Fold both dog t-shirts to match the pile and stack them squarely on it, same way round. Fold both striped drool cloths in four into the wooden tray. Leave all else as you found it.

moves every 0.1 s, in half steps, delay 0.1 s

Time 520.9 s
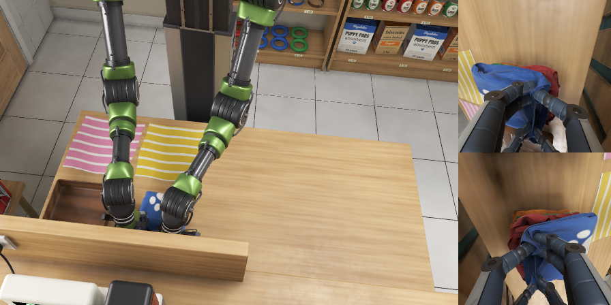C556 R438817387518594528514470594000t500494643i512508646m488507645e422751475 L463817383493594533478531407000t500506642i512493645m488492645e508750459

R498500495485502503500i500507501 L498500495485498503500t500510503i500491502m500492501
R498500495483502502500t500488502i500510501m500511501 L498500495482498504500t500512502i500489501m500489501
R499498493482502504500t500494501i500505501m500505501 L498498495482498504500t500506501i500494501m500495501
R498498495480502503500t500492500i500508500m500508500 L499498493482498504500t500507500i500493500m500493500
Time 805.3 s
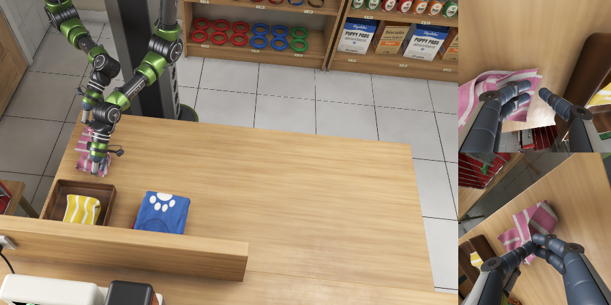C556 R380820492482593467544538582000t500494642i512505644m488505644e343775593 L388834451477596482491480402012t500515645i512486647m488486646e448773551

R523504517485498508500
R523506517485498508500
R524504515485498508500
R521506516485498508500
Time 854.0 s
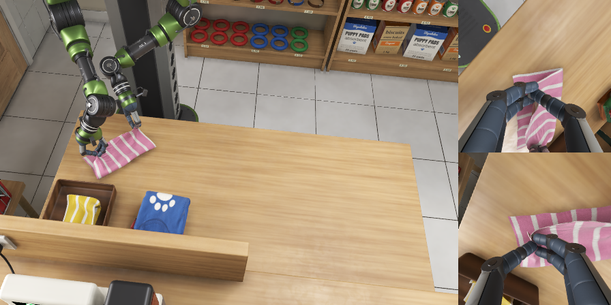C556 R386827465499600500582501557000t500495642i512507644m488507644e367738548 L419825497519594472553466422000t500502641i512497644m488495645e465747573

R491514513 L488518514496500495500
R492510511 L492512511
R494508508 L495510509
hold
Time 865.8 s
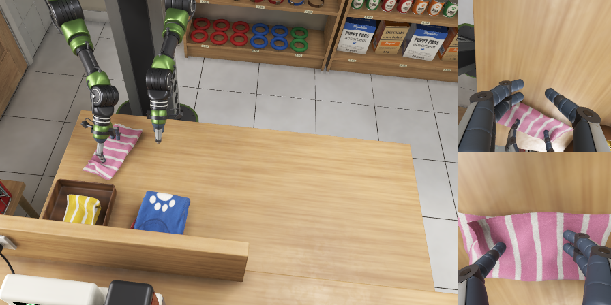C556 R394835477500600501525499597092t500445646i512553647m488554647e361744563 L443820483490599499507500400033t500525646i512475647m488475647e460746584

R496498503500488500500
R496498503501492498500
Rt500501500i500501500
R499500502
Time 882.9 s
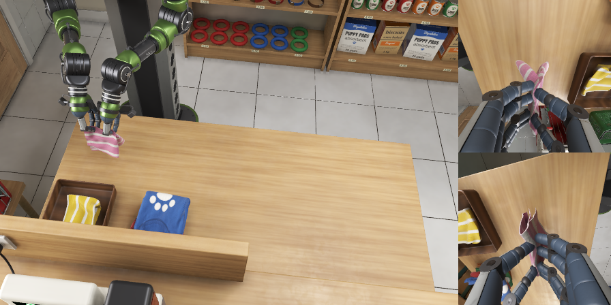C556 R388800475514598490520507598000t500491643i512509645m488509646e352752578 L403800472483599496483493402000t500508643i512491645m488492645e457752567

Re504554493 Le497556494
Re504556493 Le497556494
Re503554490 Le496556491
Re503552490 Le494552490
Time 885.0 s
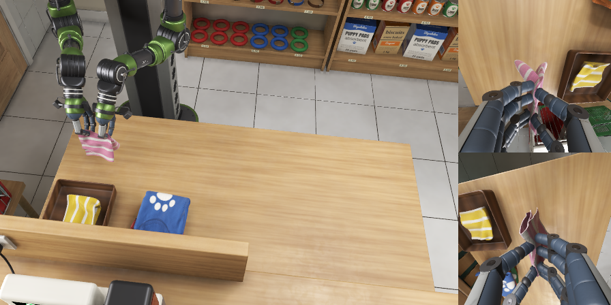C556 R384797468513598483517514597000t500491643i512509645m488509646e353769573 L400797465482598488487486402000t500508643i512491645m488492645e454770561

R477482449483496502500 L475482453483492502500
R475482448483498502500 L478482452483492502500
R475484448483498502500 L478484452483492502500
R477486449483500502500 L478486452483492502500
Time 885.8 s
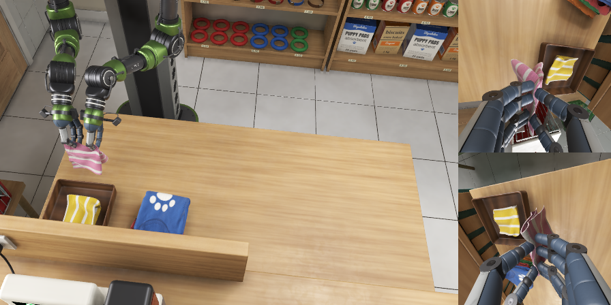C556 R378793452512594467515531594000t500491643i512509645m488509645e353768568 L393793450482594470495469405000t500508643i512491645m488492645e449769554

R485498456483502502500 L485498456483496502500
R486500454481504501500t500506498i500494498 L486500454483498502500
R486500454481504501500t500505498i500495498 L486500454481498501500
R485500451481504501500i500495499 L485500451481498501500
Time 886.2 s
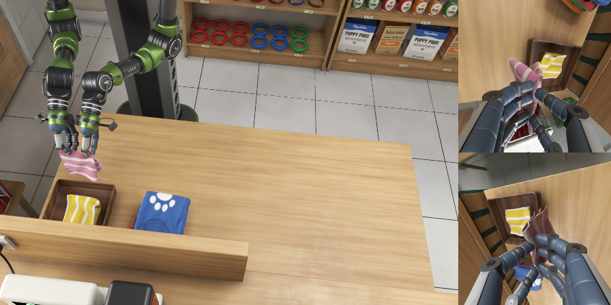C556 R375793444510591459515539591000t500491643i512509645m488509645e353768566 L391793442482591462497461408000t500508643i512491645m488492645e447768551

R485500451481502501500 L485500451481496501500
R485500451481502501500 L486500450481496501500
R486500450481502501500 L488502451481496501500
R488502451480504503500t500506498 L488500451481498501500
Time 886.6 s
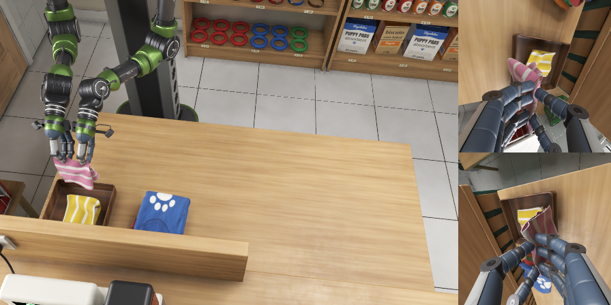C556 R373793436509586450516548586000t500491644i512508646m488509645e353767563 L388793434482587454499453412000t500508643i512491645m488492645e445767548

R487502452481504501500 L489502451481498501500
R488502453483502502500i500495498 L488502453481498501500
R488500453483502502500m500494498 L488502453483498502500
R489502456486502501500t500508496i500493497m500493497 L490502454485498503500
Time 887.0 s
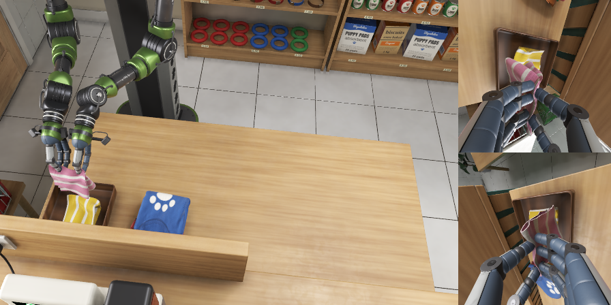C556 R371793428507581442517556581000t500491644i512508646m488509646e354766559 L387793426482582445500444417000t500508643i512491645m488492645e443766544

R491502457486502501500t500507497i500494498m500494498 L491502457487498502500
R493500458488502501500t500506498i500495498 L495502459488498501500
R494502461488502501500t500508496i500493497m500493497 L495502461488498501500
R495504461490502502500t500507497i500494498m500494498 L495502461490498502500
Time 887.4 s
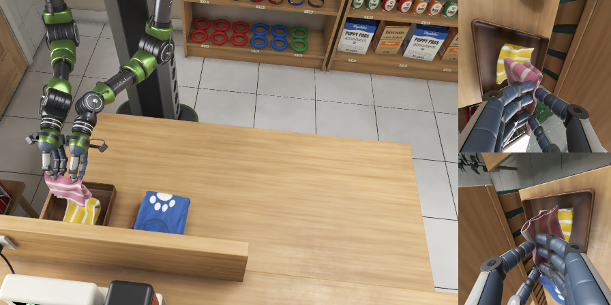C556 R369794421506577436517562577000t500491644i512508646m488509646e354765555 L385794419482577439502438421000t500508643i512491645m488492645e441764540

R495506461490502502500m500493498 L495506461490498502500
R495508461490502502500m500494498 L496508460
R495508461 L496510460493498501500
R495510461493500501500 L496510460493500501500
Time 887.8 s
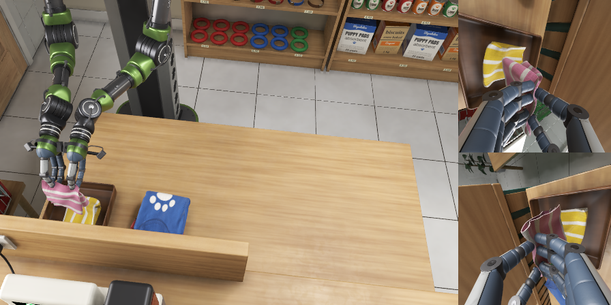C556 R369795414505574432518566573000t500491644i512508646m488509646e355763550 L384795413482574435503434425000t500508643i512491645m488492645e439763536

R495510461493500501500t500508497m500493497 L497512462491500500500
R495512463493500501500t500507498m500494498 L497512462493500501500
R495512466493502501500t500508497i500493497m500493497 L498512465493498501500
R496512469t500507497i500494497 L498512470
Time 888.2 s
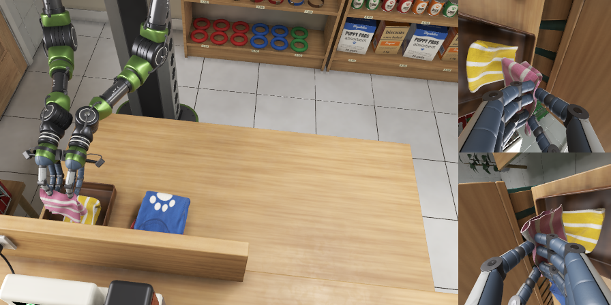C556 R368797408505571430518569571000t500491644i512508646m488509646e355761545 L384797406482571432503432427000t500508643i512491645m488492645e437760531

R496510473496502500500t500508496i500493497m500492497 L498510474496498500500t500494498i500505498m500505498
R498508478496500500500t500510495i500491496m500491496 L500508479496500500500t500492496i500507497m500507497
R499504484t500512494i500489495m500489495 L499504484t500495498i500504498m500505498
R498502490497500501500t500514493i500488495m500487495 L501504489497500501500t500493497i500506498m500506498
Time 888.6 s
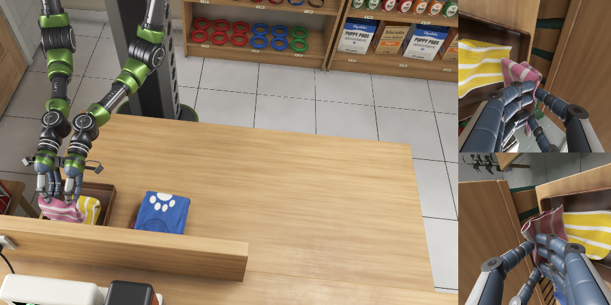C556 R367799403504569428518570569000t500492644i512508646m488509646e356758540 L383799401482569430504430429000t500508643i512491645m488492645e435758527

R500500496t500513494i500489495m500489495 Lt500494497i500505498m500505498
Rt500511495i500491496m500490496 Lt500495498
Rt500507497i500494497m500493497
hold
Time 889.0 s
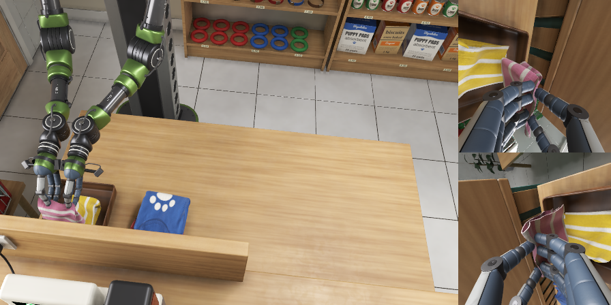C556 R367799401504569427518571568000t500492644i512508646m488509646e356757538 L383800400482569430504429430000t500508643i512491645m488492645e434757526

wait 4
R499498502
R499500502503498499500 L499498502
R497502501504498500500 L499500502500498500500
R497504501507496499500 L499502502
R496506500510496498500 L499504502500496500500
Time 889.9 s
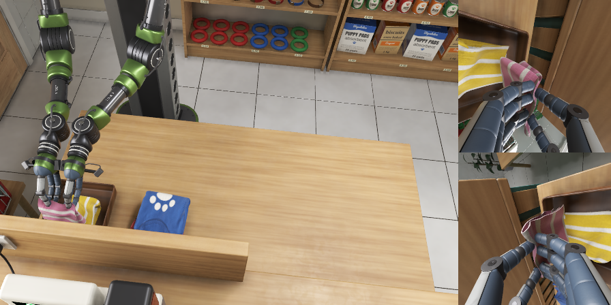C556 R367800401504569428518570569000t500492644i512508646m488509646e356757538 L383800399482569430504429430000t500508643i512491645m488492645e434757525

R496508498512494499500 L500504500500496500500
R496508498514494499500i500493498 L498504499498494499500
R496510498514492499500t500508496i500493497m500492497 L497506501
R495510497514492499500t500510495i500491496m500491496 L497506501500494500500
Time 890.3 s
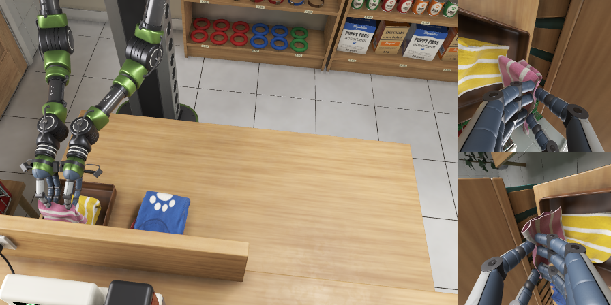C556 R367802401506573432516566573000t500492644i512509646m488509646e355756536 L383801399483569429506429430000t500508643i512491645m488491645e433756525

R495510497513492500500t500512494i500489495m500489495 L497504501
R496508498513494500500t500514493i500488495m500488495 L499504502500496500500
R498506499512494499500t500516492i500486494m500486494 L499502502500496500500t500493497i500506498m500507498
R498506499509496500500t500518491i500485493m500485493 L499502502t500491496i500507497m500509497
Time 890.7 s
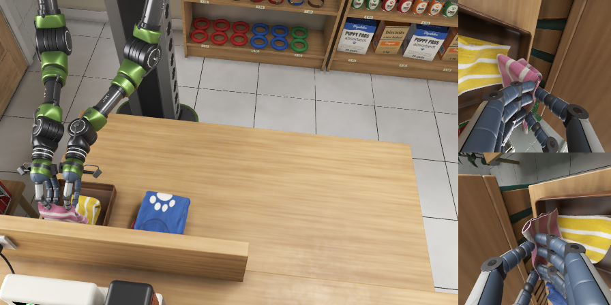C556 R366804400509578438514561578000t500492644i512508646m488509646e354754533 L382802399485569429508429430000t500508643i512492645m488491645e432755524

R499504502507496499500 Lt500489495i500509497m500510496
L501500503t500487494i500511496m500512495
R499498502 Lt500485492i500512495m500514494
R499498502 Lt500483491i500513494m500515493
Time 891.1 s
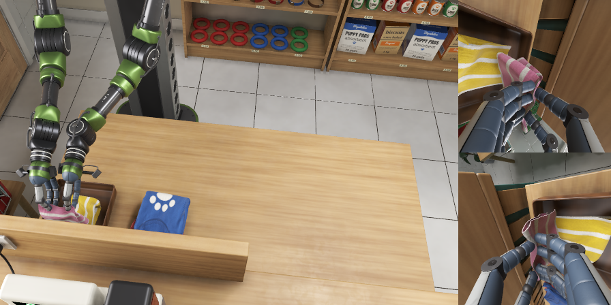C556 R366805400511581442512557581000t500492644i512508646m488509646e354753531 L382803399486569429508429430000t500508644i512492645m488491646e431755523

hold
hold
hold
hold
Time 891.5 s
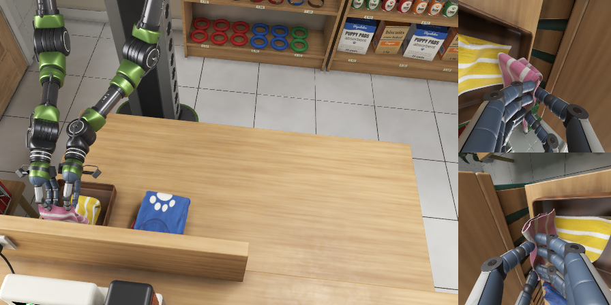C556 R366805400511581442512557581000t500492644i512508646m488509646e354753531 L382803399486569429508429430000t500508644i512492645m488492646e431755523

hold
hold
hold
R499500502 L502498501
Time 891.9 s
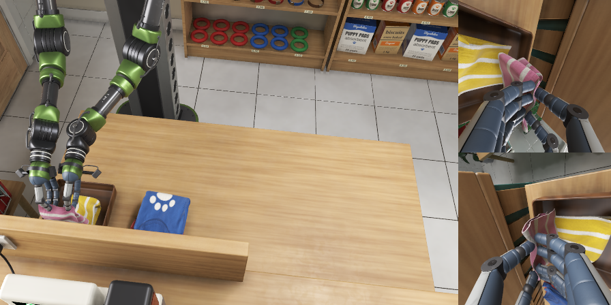C556 R366805400511581442512557581000t500492644i512508646m488509646e354753531 L382803399486569429508429430000t500508644i512492645m488492646e431755523

R499502502499502502500 L501498498500502500500
R498504499499504502500 L500500496500504500500
R498508499500506500500 L498500495500506500500
R496510498500508500500 L498500495500506500500
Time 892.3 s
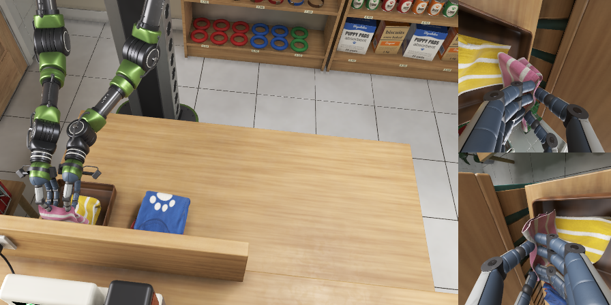C556 R366805399510581442513557581000t500492644i512508646m488509646e354752531 L382803398485569429508429430000t500508644i512492645m488492646e431754523

R496512498500508500500 L498502495500508500500
R498512499500508500500 L498500495
R500508500 L500500496
R501506503
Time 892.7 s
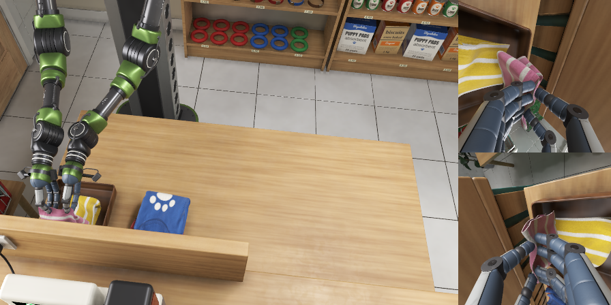C556 R366807398508581441516557581000t500492644i512508646m488509646e355751529 L381804397483569430505429429000t500508644i512492645m488491646e431754522

R499504506 L504498502498502499500
R499504511 L503498506
R500504513 L503498511
R502502517 L504498514499500502500
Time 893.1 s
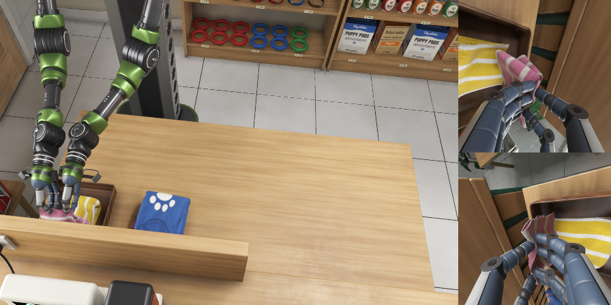C556 R366808399508581441517557580000t500492644i512508646m488508646e355751529 L381804397482569430504429430000t500508644i512492645m488491646e431754521

R503502520 L504496518
R501502523 L506496519
R503504524 L507496522
R502502526 L506498523
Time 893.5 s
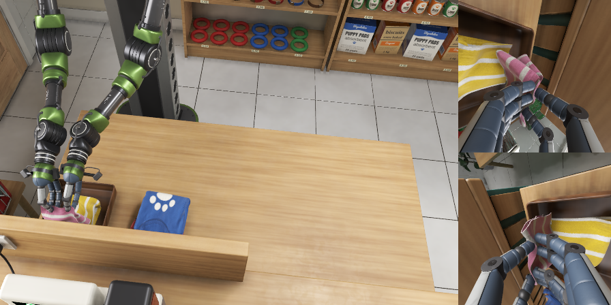C556 R366809401508581441517557580000t500492644i512508646m488508646e355753531 L381805400482569430504429430000t500508643i512492645m488491646e432755523

R503504524 L504496522
R501504523 L505498521
R501504523 L505498521
R501504523 L506500519
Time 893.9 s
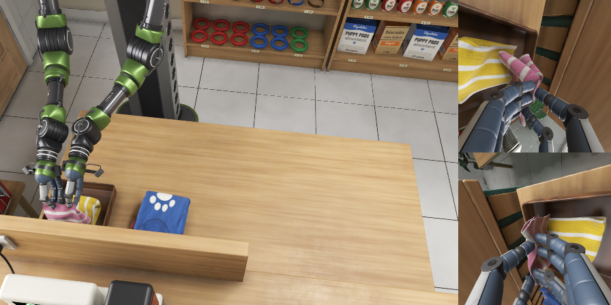C556 R367810404508581441517557580000t500492644i512508646m488508646e355755535 L382805403482569430504429430000t500508643i512492645m488491646e434757527

R501506523 L505500521
R502506522 L507502522
R504506522 L507502522500498500500
R504508522500498500500 L508504523
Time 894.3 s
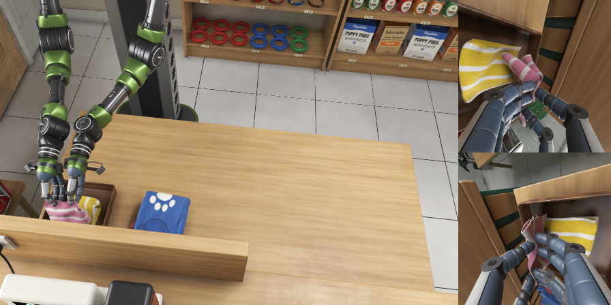C556 R367810407508580441517557580000t500492644i512509646m488508646e355757538 L382806405482569430504429430000t500508643i512492645m488491646e435759529

R504508522 L508504523500496500500
R504508522500496500500 L508504523
R504508522 L507504522
R503508520 L506506519500496500500
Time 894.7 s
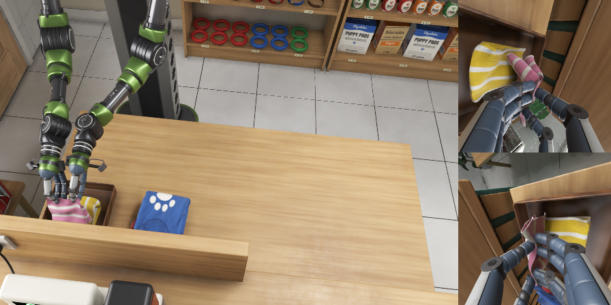C556 R368812410508580441516557580000t500492644i512509646m488508646e355758540 L383807409483569429505429430000t500508643i512492645m488491646e436760532

R502506517502498501500 L507504517
R501506514 L505502512
R502504513 L504500509
L503498506
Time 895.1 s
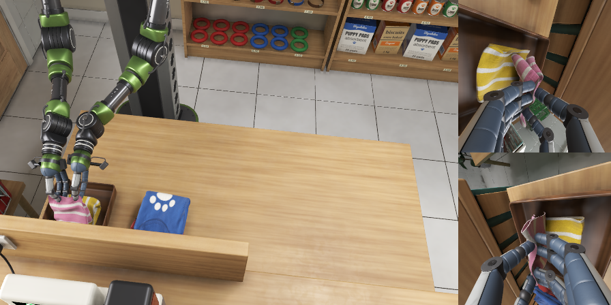C556 R369813412509581442515557581000t500492644i512508646m488508646e355759543 L384808411484569429506429430000t500508643i512492645m488491646e437761534

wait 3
R498500504
hold
R497498501 L502494501
R497494501 L501492498
R496488498 L500486496
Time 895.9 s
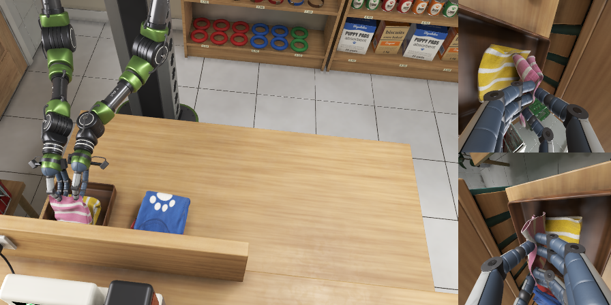C556 R369813412509581442515557581000t500492644i512509646m488508646e355760543 L384808411484569429506429430000t500508643i512492645m488491646e437762534

R496482495 L497480492
R493476492500502500500 L498476487498502499500
R492474489 L497474485
R493474487500504500500 L496474482
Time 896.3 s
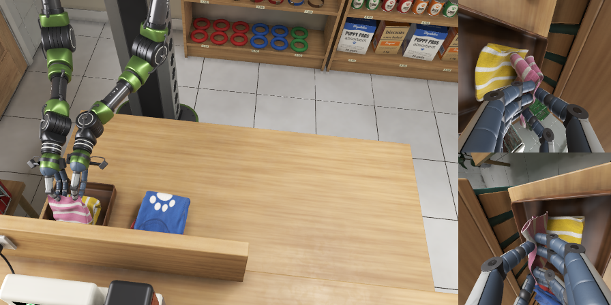C556 R369811411509581442515557581000t500492644i512508646m488508646e355759543 L384806410484569429506429430000t500508643i512492645m488491646e437761534

R494474486 L496476482499504502500
R492478485 L496480482
R493482483499502502500 L499484481
R493488483499502502500 L497488480500502500500
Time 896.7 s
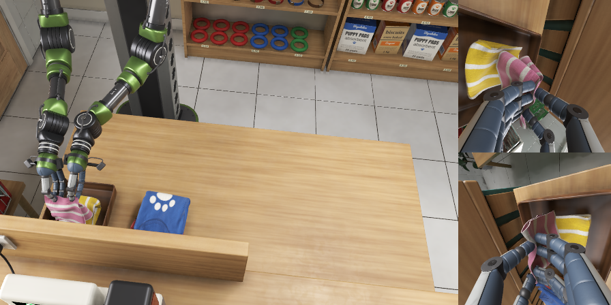C556 R368807409508581442516557581000t500492644i512508646m488508646e355758541 L383803407483569429505429430000t500508643i512492645m488491646e436760532

R493494483500504500500 L498492478
R492496480 L496494478500502500500
R492496476 L495496475500502500500
R493498474500502500500 L496496473
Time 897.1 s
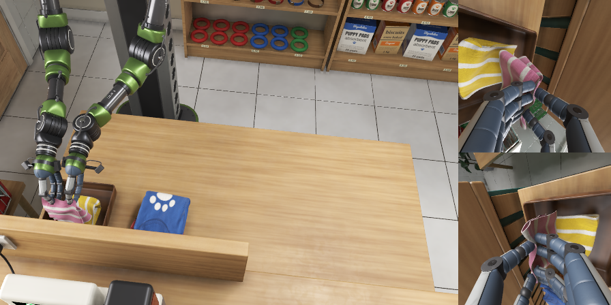C556 R367806405507581441518557580000t500492644i512508646m488508646e355757538 L382802404482569430504429430000t500508643i512492645m488491646e435759529

R493498474 L495496470500502500500
R493498474499502502500 L497496471
R493498474 L497496471500502500500
R494498477500502500500 L498498474500502500500
